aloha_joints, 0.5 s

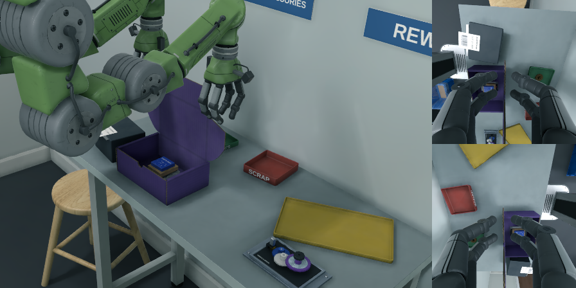R joints -12 5 78 29 122 146 -49, 555 -93 1030, 0 0 -100, -100 -5 0, 24, tips 18 -20 147, 18 20 147, -18 20 147, -18 -20 147. L joints -2 0 72 46 106 163 -69, 541 182 1029, 0 1 -100, 100 5 0, 24, tips 18 20 147, 18 -20 146, -18 -20 146, -18 20 146. Torso joints 769. Base. Camera -231 -930 1581, 59 64 -48, 75 -66 5
[-0.038, 0.007, 1.258, 0.795, 1.848, 2.852, -1.207, 0.19, 0.018, 0.020, 0.147, 0.018, -0.020, 0.146, -0.018, -0.020, 0.146, -0.018, 0.020, 0.146, -0.216, 0.096, 1.354, 0.502, 2.124, 2.547, -0.854, 0.19, 0.018, -0.020, 0.147, 0.018, 0.020, 0.147, -0.018, 0.020, 0.147, -0.018, -0.020, 0.147, 0.769, 0.000, 0.000, 0.000]

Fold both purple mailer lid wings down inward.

[-0.032, -0.007, 1.212, 0.842, 1.890, 2.806, -1.170, 0.19, 0.018, 0.020, 0.147, 0.018, -0.020, 0.147, -0.018, -0.020, 0.147, -0.018, 0.020, 0.147, -0.221, 0.070, 1.324, 0.544, 2.147, 2.518, -0.826, 0.19, 0.018, -0.020, 0.147, 0.018, 0.020, 0.147, -0.018, 0.020, 0.147, -0.018, -0.020, 0.147, 0.768, 0.000, 0.000, 0.000]
